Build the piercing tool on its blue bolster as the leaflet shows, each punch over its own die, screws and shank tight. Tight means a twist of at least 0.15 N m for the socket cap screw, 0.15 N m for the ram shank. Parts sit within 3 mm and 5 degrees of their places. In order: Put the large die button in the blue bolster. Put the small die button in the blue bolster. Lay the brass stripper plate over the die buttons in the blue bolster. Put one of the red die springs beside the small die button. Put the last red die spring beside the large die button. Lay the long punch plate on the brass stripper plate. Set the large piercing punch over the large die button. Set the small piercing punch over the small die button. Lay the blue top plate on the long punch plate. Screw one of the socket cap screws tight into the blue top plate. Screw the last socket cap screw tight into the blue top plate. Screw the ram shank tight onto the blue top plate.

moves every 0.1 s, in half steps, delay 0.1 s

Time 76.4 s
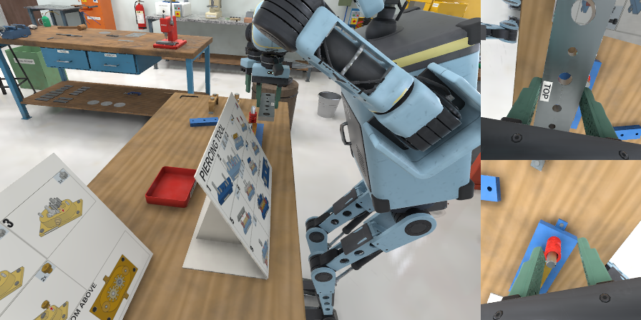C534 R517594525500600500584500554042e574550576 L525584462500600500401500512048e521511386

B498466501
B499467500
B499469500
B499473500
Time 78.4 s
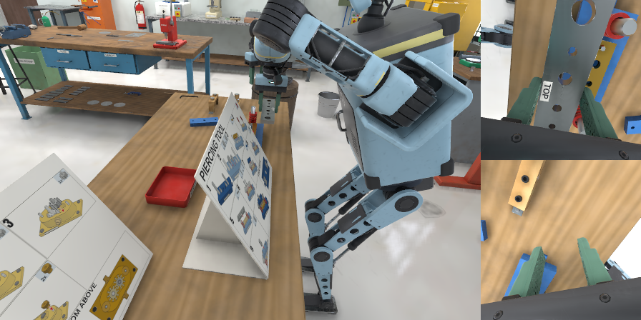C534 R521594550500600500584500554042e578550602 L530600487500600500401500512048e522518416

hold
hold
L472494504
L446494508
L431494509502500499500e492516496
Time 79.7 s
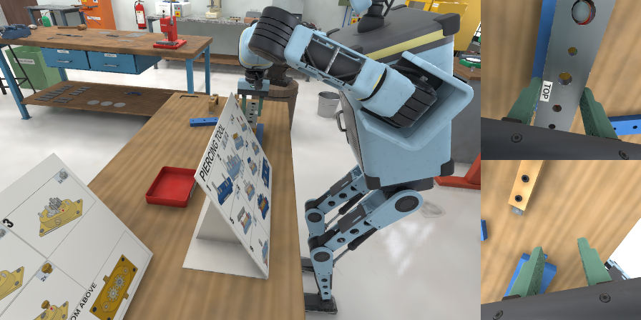C534 R521594549500600500584500554042e578550602 L515605489500600500401500512048e520524417

L501520502
L501506502
hold
hold
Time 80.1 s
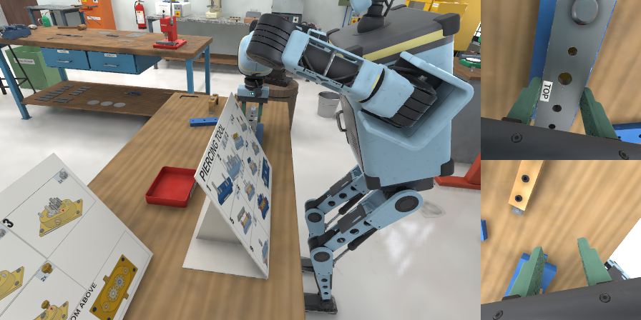C534 R521594549500600500584500554042e578550602 L515611489500600500401500512048e519528418

hold
L501504502500500500510
L501504502500500500509
hold
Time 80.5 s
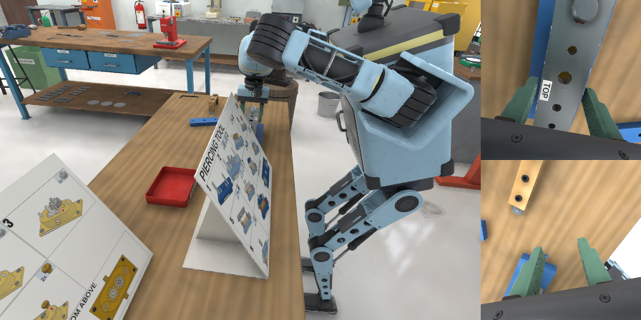C534 R521594549500600500584500554042e578550602 L515611490500600501401499512058e519528418

hold
hold
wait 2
L500476500
R496500501500502500497 L497450497
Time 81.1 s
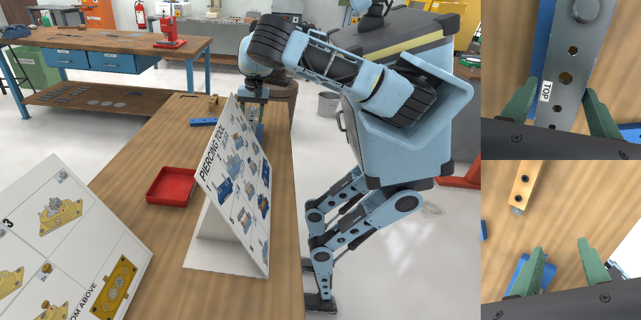C534 R521594549500600500584500554042e578550602 L515611490500600500401500512057e519528418

R478506503500510500500 L477432480
R451516505500520500500 L453428462
R419526508500532500500 L429434447e503476443
R397532511500540500500 L418446437e502484445
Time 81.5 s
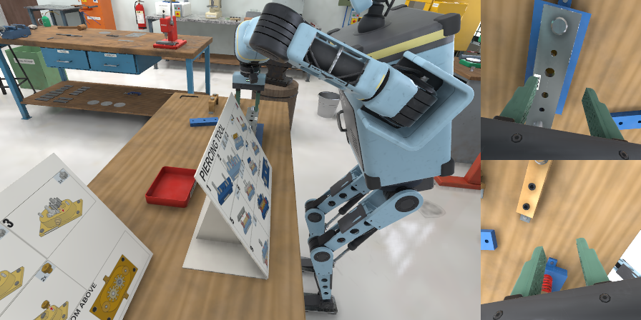C534 R514596550500600500589500545039e575551601 L508596484499600501401499512057e520522411

R389534513500544500500 L417452434499500498500e501494448
R387534514501546502500 L418450431e502496451
R385536514501546502500 L425448425500500500500e506492450
R391532513501544502500 L432446423e508490451
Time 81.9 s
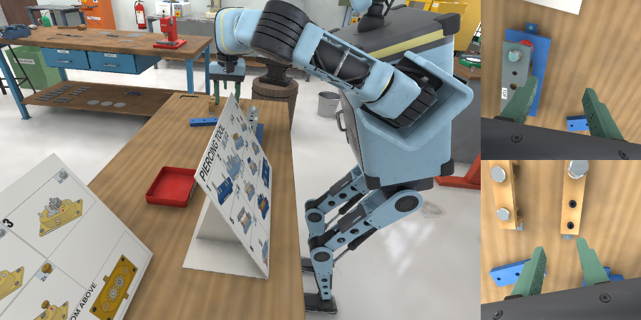C534 R490604553501600500599499513039e561553591 L490585469501600501401500512057e520520400

R411528511501536502500 L441444416e512486450
R437518507501526502500 L450442413
R466510504501514502500 L461438407
L473440406
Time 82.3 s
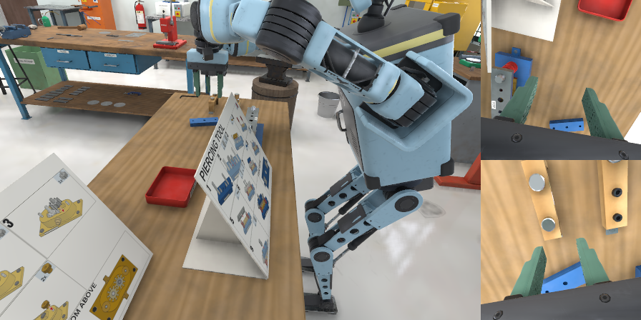C534 R473609555501600499599499489039e548555579 L477573450500600501401500512057e522517389

L481438405
L486442408
L490452426
L494466447
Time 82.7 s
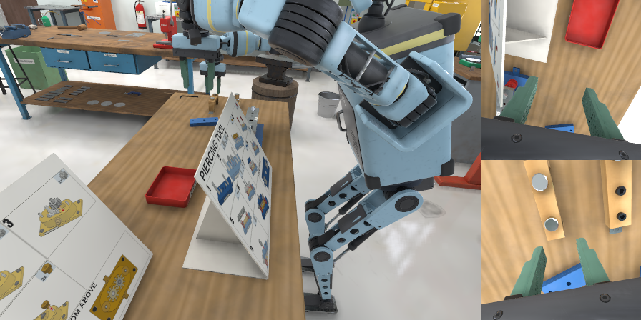C534 R472609555500600500599500488039e547556578 L473559428500600501401500512057e527514374

L498482473
hold
hold
R496510514
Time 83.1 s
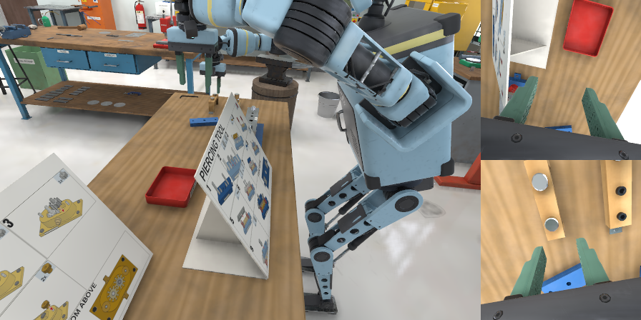C534 R472609555500600500599500488039e547556578 L473556424500600500401500512057e528514373

R494522527
R494536529
R496542522
R497536511
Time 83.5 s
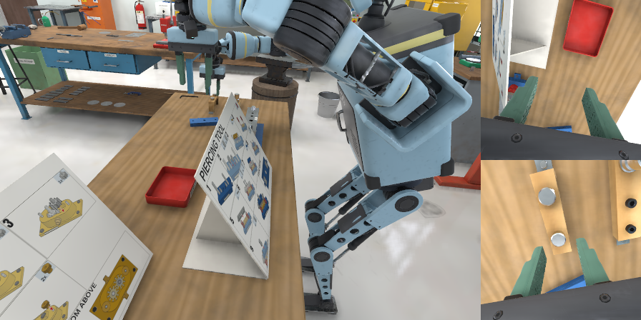C534 R471615560500600499599500488039e547558578 L473556424500600500401500512057e528514373

R499526504503500501500
R500514500
R500504500
hold
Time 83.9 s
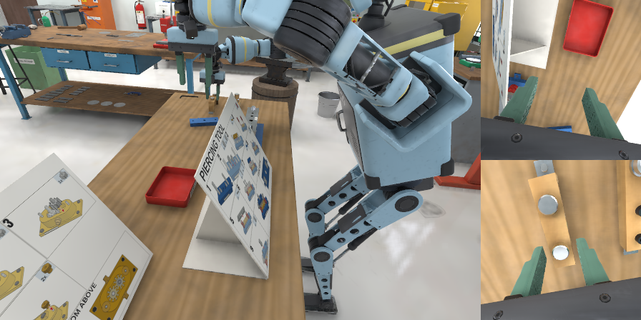C534 R471620561500600500599500488039e547560578 L473556424500600500401500512057e528514373

R500500500500500500461
hold
hold
hold
hold
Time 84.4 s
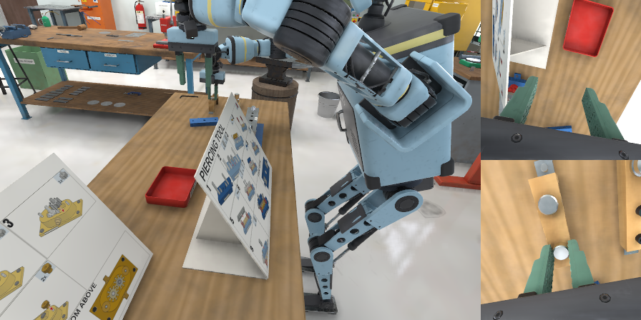C534 R471620561500600500599500488019e547560578 L473557424500600500401500512057e528514373

hold
R500476500
R500448500
R500418500
R504402492
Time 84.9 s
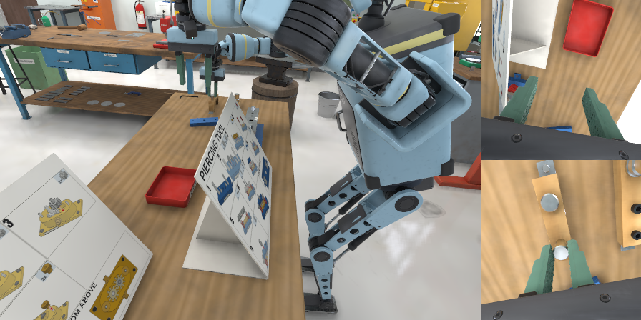C534 R471612561500600500599500488019e547556578 L473557425500600500401500512057e528514373

R520412462
R540440431
R552464411499500498500
R557476399
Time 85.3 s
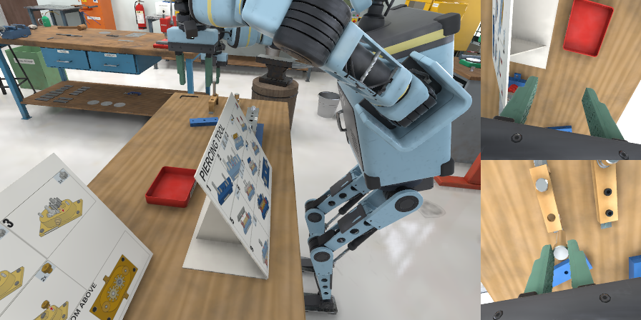C534 R475597553499600501599501488019e549550580 L473557424500600500401500512057e528514373

R558482396e499490498
R558484396e496488493
R558486396
R558486396
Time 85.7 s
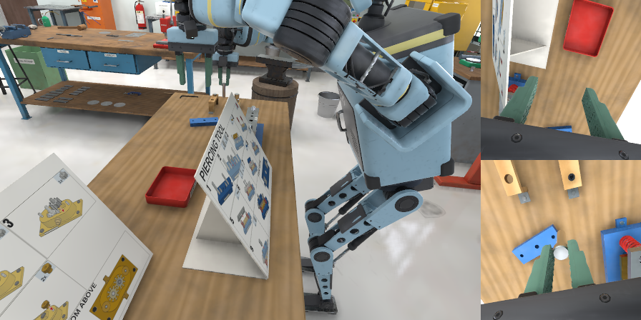C534 R488592531500600501599500488019e549548580 L473556424500600500401500512057e528514373

R558484396
R558484396
R559484398498500501500
R557486399
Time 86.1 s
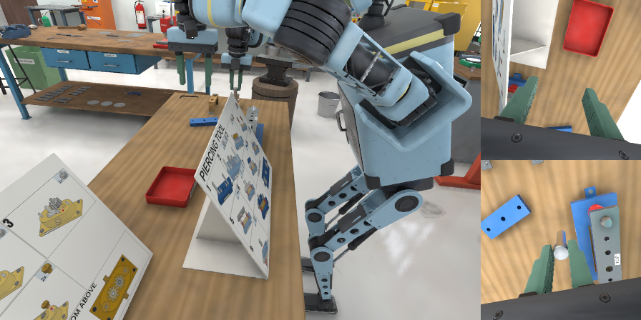C534 R500589509500600501599500488019e544547573 L473557425500600500401500512057e528514373

R555488399e470482442
R551494409499500498500 Le503494501
R537514436
R519532467
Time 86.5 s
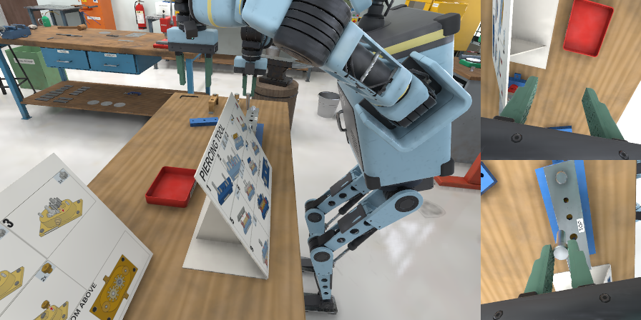C534 R514587485500600501599500488019e536544559 L473556424500600500401500512057e529513373

R507528489
hold
hold
hold
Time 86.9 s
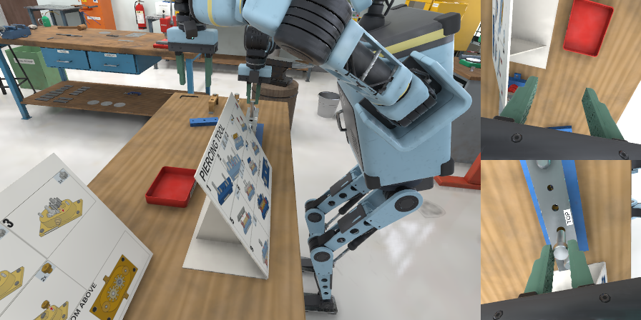C534 R515591483500600500599500488019e536546558 L473557425500600500401500512057e529513373

R500508500
R500516500
R500516500
R498512501
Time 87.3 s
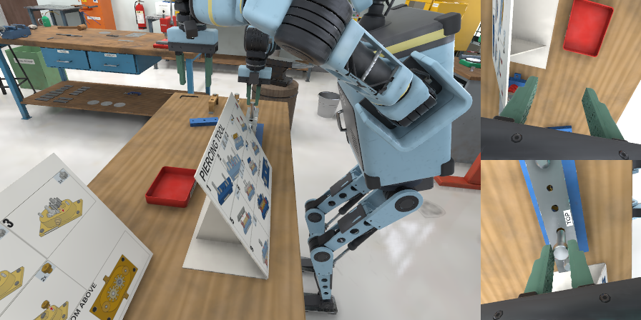C534 R515593483500600500599500488019e536547558 L473557425500600500401500512057e529513373

R500512500
R500512500
R500508500
hold
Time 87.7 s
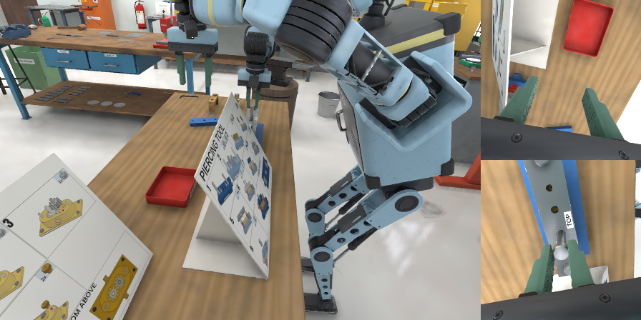C534 R515596483500600500599500488019e536548558 L473557424500600500401500512057e529513373

hold
hold
R500516500
R500534500
R500544500
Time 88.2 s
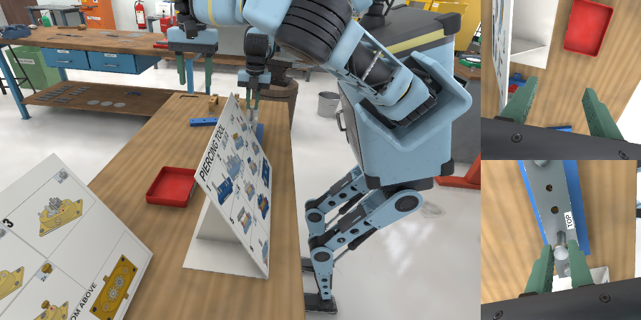C534 R515598483500600500599500488019e536549558 L473556424500600500401500512057e529513373

R500542500
R500536500
R500524500
R500512500
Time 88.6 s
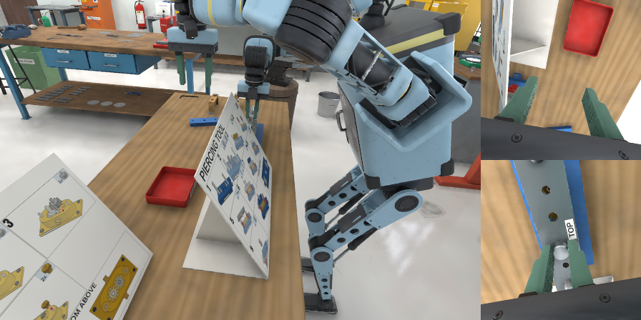C534 R515607483500600500599500488019e536555559 L473557425500600500401500512057e529513373

hold
hold
R502502499500500500510
hold
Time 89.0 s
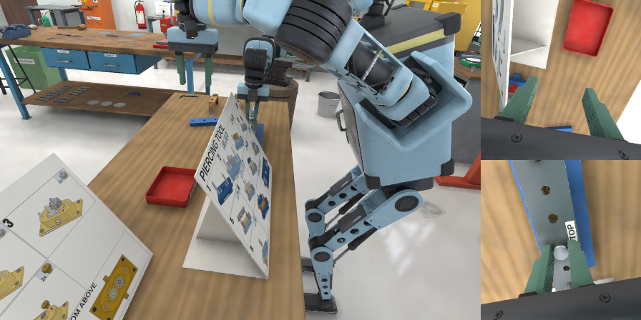C534 R515608483500600500599500488019e536555559 L473557424500600500401500512057e529513373

hold
R500500500
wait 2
R499474503
R495452510500500500511
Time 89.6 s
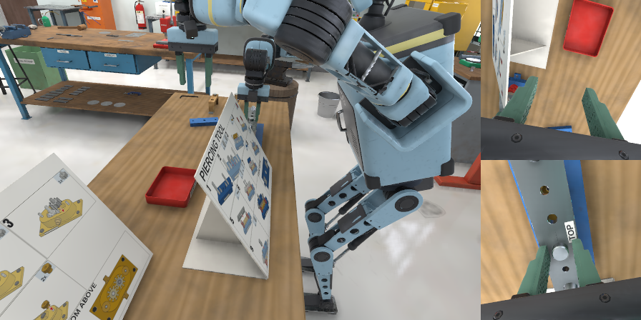C534 R515608483500600500599500488029e536555559 L473557425500600500401500512057e529513373

R479454540
R462474574
R453494598
R447508606
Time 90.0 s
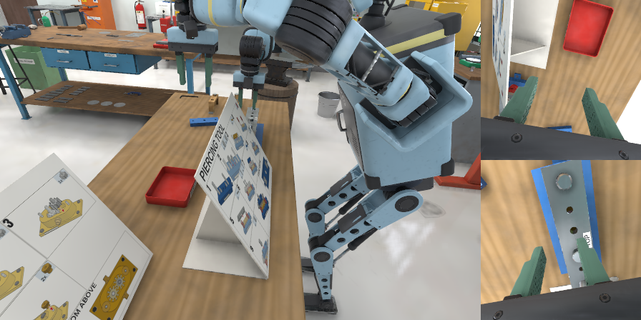C534 R509600494500600500599500488040e539551565 L473557424500600500401500512057e529513373

R447514606
R446514609
R448514608
R448514608e527498534
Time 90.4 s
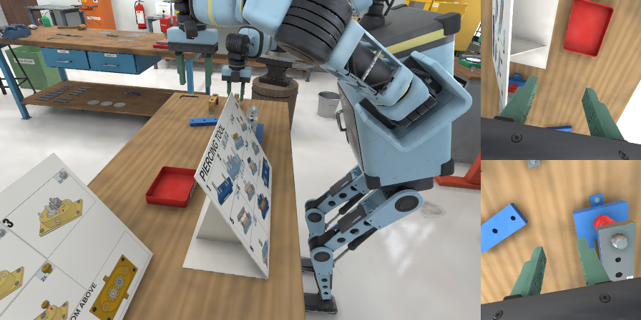C534 R498602518500600500599500488040e547553577 L473557424500600500401500512057e529513373

R446514609
R446514609
R447514606
R447514606
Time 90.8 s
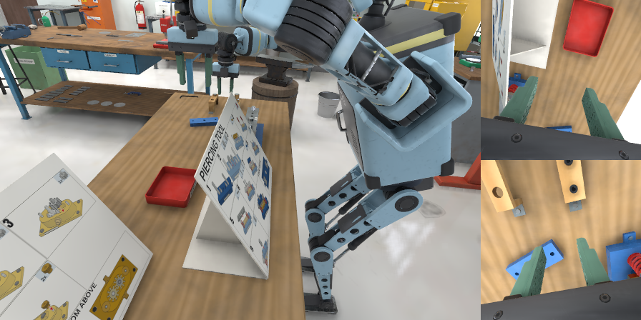C534 R486606542500600499599500488040e552554584 L473557424500600500401500512057e529513373

R447514606
R450514601
R460510579
R469506556503500501500
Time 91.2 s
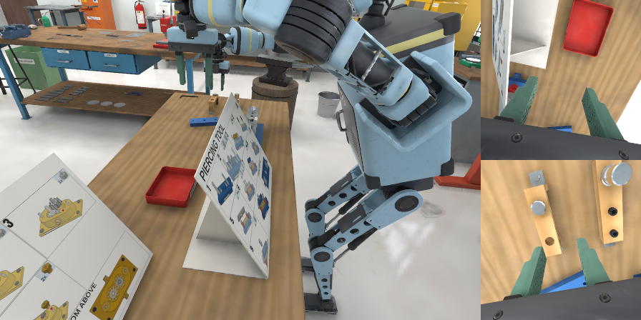C534 R475609564500600499599499488040e552555583 L473557425500600500401500512057e529513373

R484502528
R494500508
hold
hold
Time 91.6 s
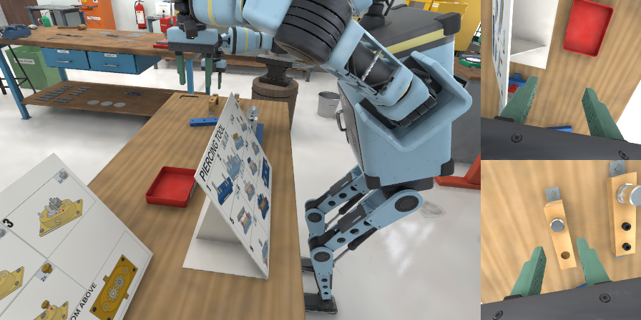C534 R472609570500600500599500488040e550555581 L473556425500600500401500512057e529513373

hold
hold
R499500498
hold
R499500498
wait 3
R502512512
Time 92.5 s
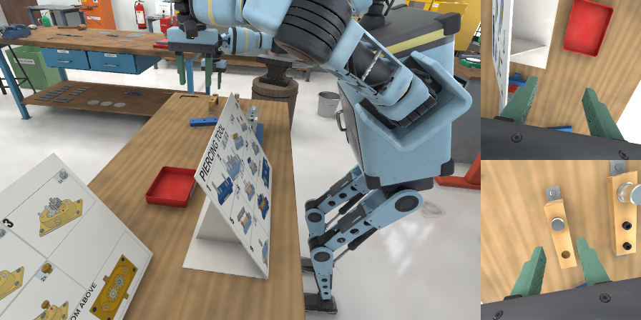C534 R472609570500600500599500488040e549555581 L473557425500600500401500512057e529513373

R503524524
R504536526
R503542518
R500536508
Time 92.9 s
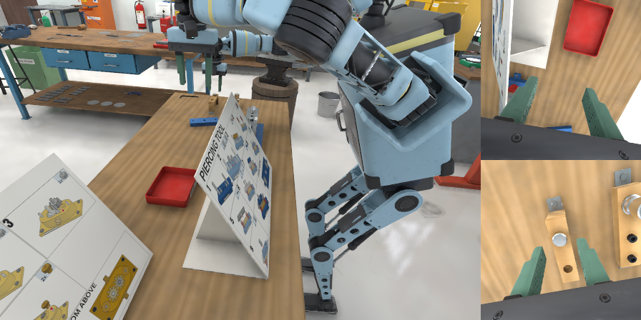C534 R472616574500600500599500488040e550558581 L473557425500600500401500512057e529513373

R501526502
R500514500
hold
R500500500
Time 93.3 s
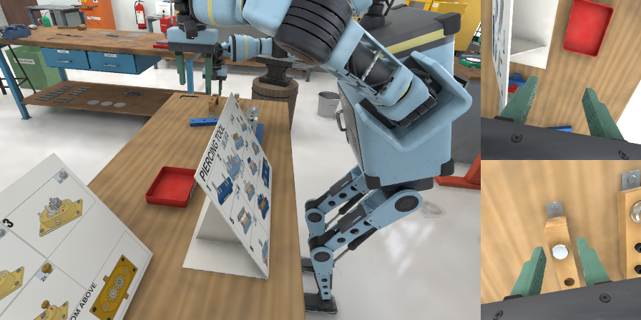C534 R472620575500600500599500488040e550560581 L473557424500600500401500512057e529513373

R500500500500500500460
hold
hold
hold
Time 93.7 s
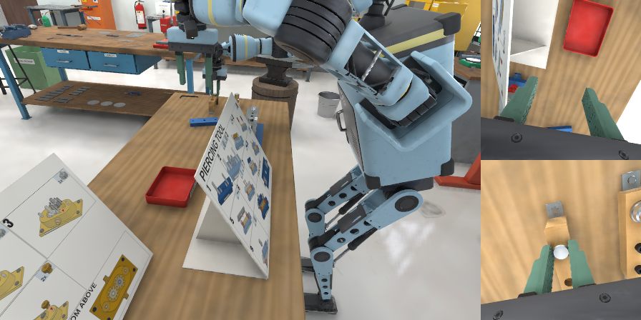C534 R472620575500600500599500488019e550560581 L473557424500600500401500512057e529513373

hold
hold
R499476498
R499446498
R499414498
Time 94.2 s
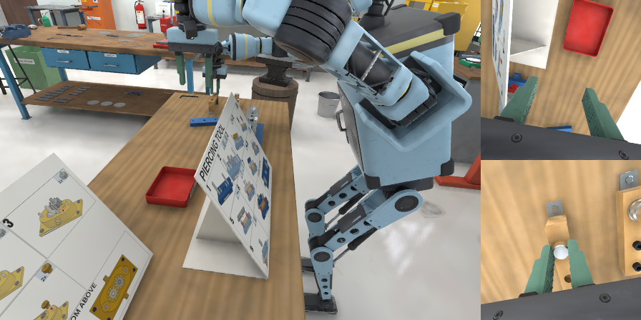C534 R472616575500600500599500488018e550559581 L473557425500600500401500512057e529513373

R506398492
R521414460
R540442425
R552468404e519484519
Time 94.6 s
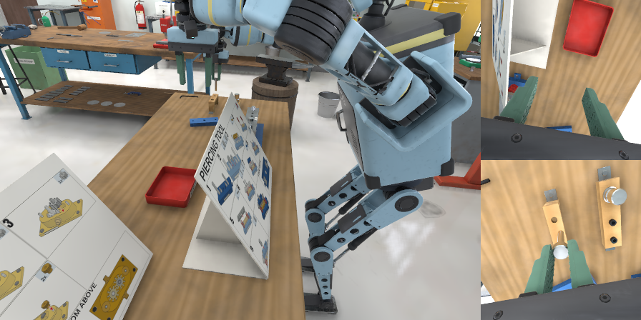C534 R476598568499600500599501488018e552551583 L473557425500600500401500512057e529513373

R556478397e512486513
R557486394
R557486392
R555484393
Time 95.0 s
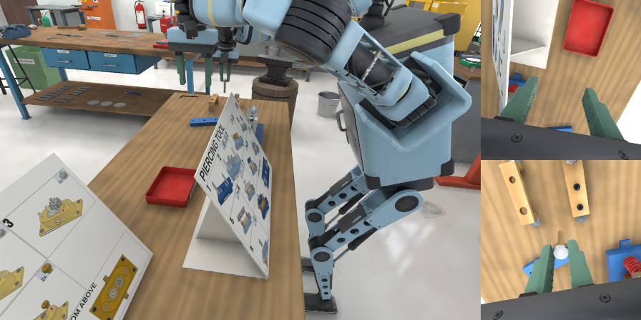C534 R489592543499600501599501488018e554548586 L473557425500600500401500512057e529513373

R555484393
R556486391497500499500
R557486392
R557486392e469484461
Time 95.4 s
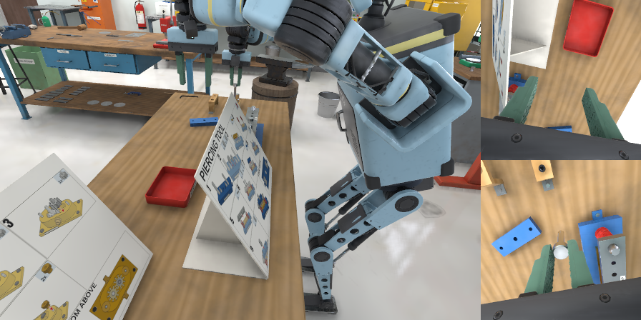C534 R500589523500600500599500488018e551547583 L473557425500600500401500512057e529513373

R556486395e467478456
R557486394
R553494402
R536514432
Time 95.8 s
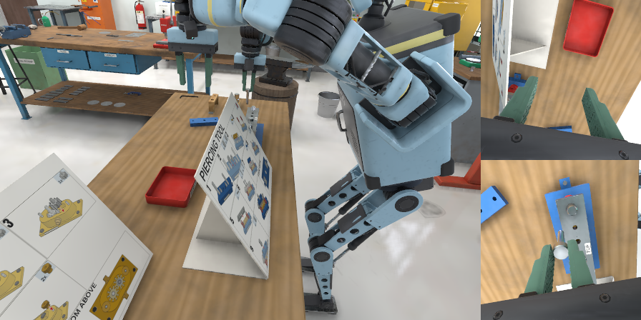C534 R512586500500600501599500488018e544543573 L473557424500600500401500512057e529513373

R518534463
R507528488
hold
hold
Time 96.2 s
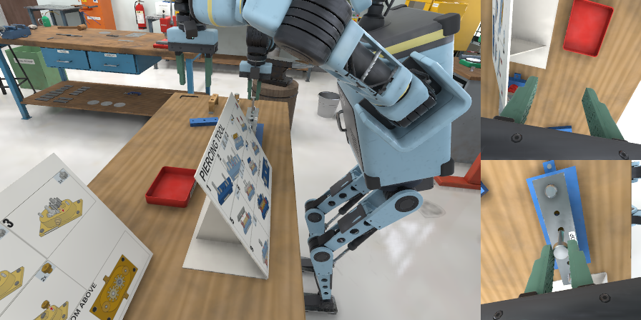C534 R516591493500600500599500488018e540545567 L473557425500600500401500512057e529513373

hold
R499508498
R499516498
R500518500
R500514500
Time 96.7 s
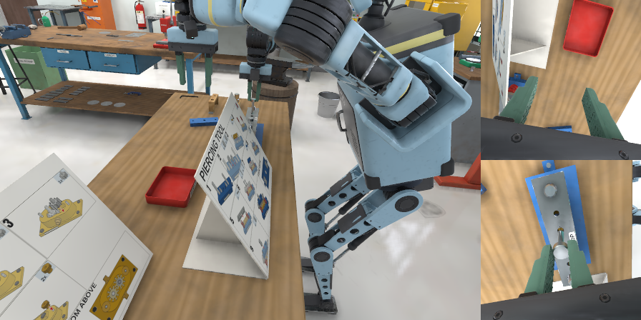C534 R516593493500600500599500488018e540546567 L473557424500600500401500512057e529513373

R500514500
R500512500
R500508500
hold
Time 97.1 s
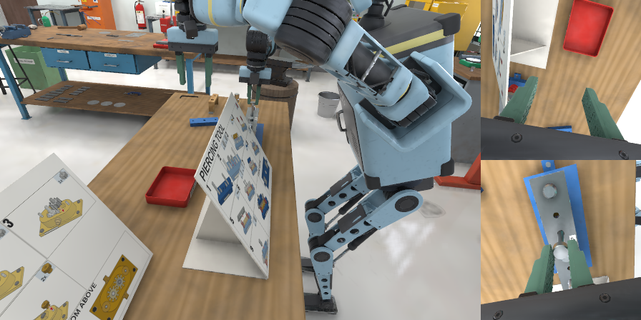C534 R516596493500600500599500488018e540548567 L473557424500600500401500512057e529513373

hold
hold
R500516500
R500534500
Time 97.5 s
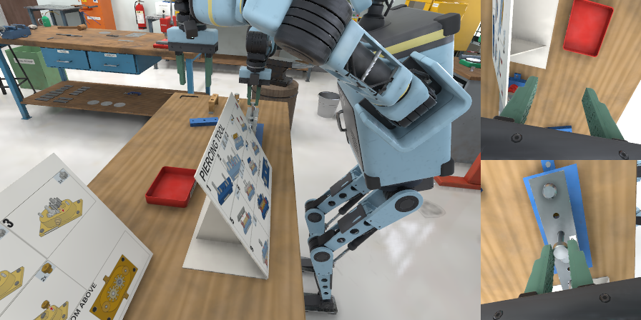C534 R516598493500600500599500488018e540549567 L473556424500600500401500512057e529513373

R501544502
R501544502
R500534500
R500524500
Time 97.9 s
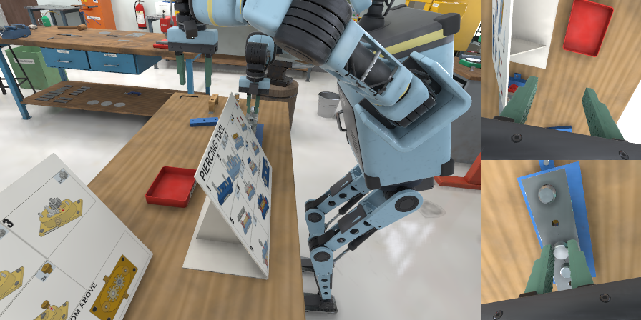C534 R516607493500600500599500488018e540554568 L473557425500600500401500512057e529513373

R500512500
hold
hold
R500504500500500500511
hold
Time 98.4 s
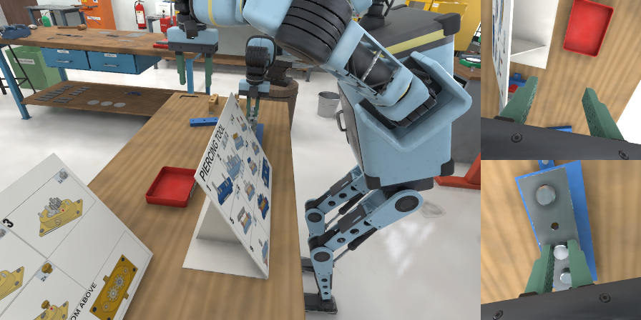C534 R516608493500600500599500488018e540554568 L473556425500600500401500512057e529513373

hold
hold
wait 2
R500474500
R496448501500502500500
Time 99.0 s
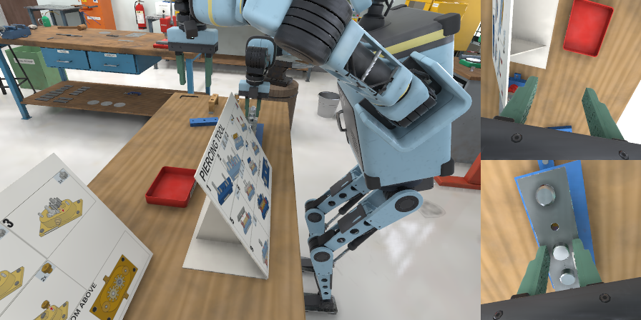C534 R516608493500600500599500488029e540555568 L473557424500600500401500512057e529513373

R474432512500516500500
R449432526499532498540
R424468540499548498540e503476503
R408514549500558500539
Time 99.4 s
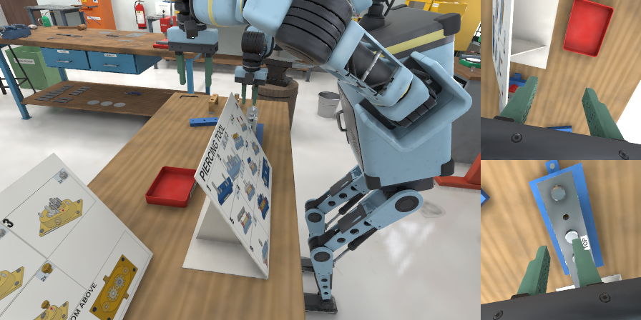C534 R511595495500600500597500476035e540548568 L473556424500600500401500512057e529513373

R401538553502562499500
R399546552500564500500
R401548551501564502500
R401548551503564501500
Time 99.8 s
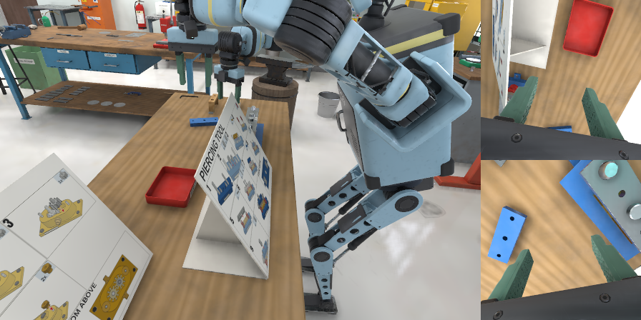C534 R490601506501600499576499435074e540550567 L473557425500600500401500512057e529513373

R403546551501562502500
R406546548501558502500
R424536540503548501500
R448526527503534501500
